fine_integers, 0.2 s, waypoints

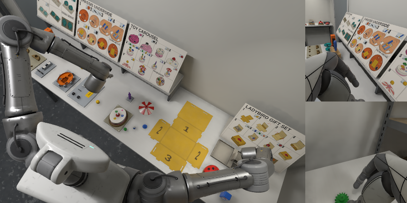R 412 -828 853, 23 -41 -88, -87 -50 0, 15, tips 15 29 134, 16 73 136, 7 47 80, -11 43 71. L 603 199 1143, 55 -26 -79, -43 -90 -1, 16, tips 15 -28 134, 16 -73 136, 7 -47 80, -11 -44 71. Base. Camera 54 -218 2015, 46 12 -88, 33 -94 4
41162,-82807,85259,24536,-14179,6122,1493,1497,2890,13445,1625,7295,13584,686,4710,8020,-1063,4333,7113,60283,19896,114253,27782,-6334,9493,1592,1482,-2794,13439,1646,-7284,13564,668,-4727,8016,-1056,-4351,7115,0,0,0

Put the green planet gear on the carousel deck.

41396,-83186,84693,24543,-14179,6108,1480,1482,2899,13445,1610,7255,13576,683,4718,8014,-1064,4333,7122,60280,19877,114263,27783,-6335,9494,1614,1483,-2753,13440,1630,-7257,13564,658,-4674,7980,-1056,-4354,7144,1,-1,0
